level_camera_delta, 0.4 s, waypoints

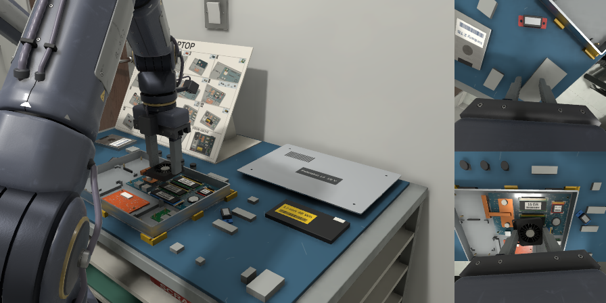R -134 348 769, 1 100 0, 82 -1 -58, 51. L -404 369 951, 0 100 0, -16 0 -99, 37. Base. Camera 431, -1 39 92, 100 2 0

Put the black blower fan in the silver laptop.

R436514605500508501496 L500500500 B500500500
